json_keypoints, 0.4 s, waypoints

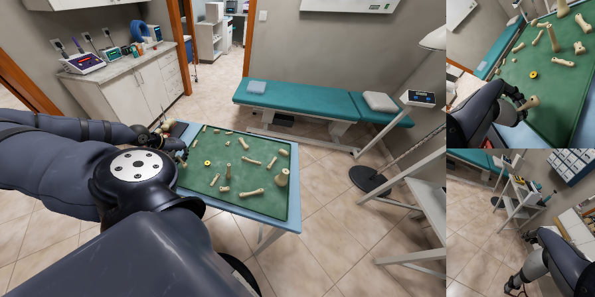R 383 -492 284, 0 0 -100, 99 -17 0, 96, tips 15 -12 123, 21 106 124, 4 106 125, -13 107 122, -28 104 102. L 216 504 61, -1 1 -100, -100 2 1, 9, tips 15 -36 124, 23 -60 126, 6 -59 125, -10 -40 60, -21 -39 56. Base. Head 51 48. Camera 100 61 590, 43 52 -74, 77 -63 0
{"right": {"points": [383.2, -492.2, 404.1, 326.2, -482.0, 284.0, 440.5, -501.7, 284.2], "thumb": [14.9, -12.1, 123.1], "index": [21.1, 105.7, 124.2], "middle": [3.9, 106.3, 125.3], "ring": [-12.5, 106.7, 121.6], "little": [-28.2, 104.4, 102.2]}, "left": {"points": [217.0, 502.7, 181.3, 201.4, 504.2, 61.5, 229.9, 503.7, 61.2], "thumb": [15.2, -35.9, 124.2], "index": [23.2, -59.8, 125.6], "middle": [6.4, -59.1, 125.2], "ring": [-9.7, -40.2, 59.8], "little": [-20.7, -39.0, 55.6]}, "base": [0.0, 0.0, 0.000], "head": [0.884, 0.831]}

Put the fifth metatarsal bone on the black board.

{"right": {"points": [382.6, -492.5, 404.7, 325.7, -483.4, 284.5, 440.3, -501.1, 284.8], "thumb": [14.9, -12.0, 123.1]}, "left": {"points": [192.3, 530.6, 197.3, 182.7, 527.3, 77.3, 200.9, 535.6, 77.3], "thumb": [16.1, -43.6, 121.7], "index": [22.7, -56.3, 124.6], "middle": [6.2, -56.2, 123.9], "ring": [-9.9, -40.3, 59.2], "little": [-20.2, -39.0, 56.0]}, "base": [0.0, 0.0, 0.001], "head": [0.867, 0.831]}
